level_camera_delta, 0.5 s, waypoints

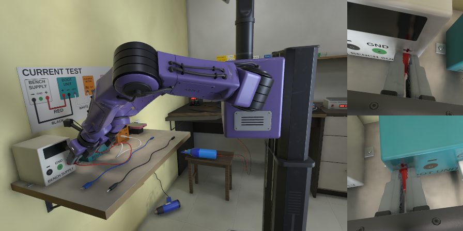R -362 301 788, -67 68 29, 40 0 92, 10. L -406 301 688, -67 68 29, 40 0 91, 10. Base. Camera 360, -1 22 98, 100 7 0

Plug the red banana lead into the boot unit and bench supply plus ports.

R498501503501501501490 L498500501501500502490 B500500499
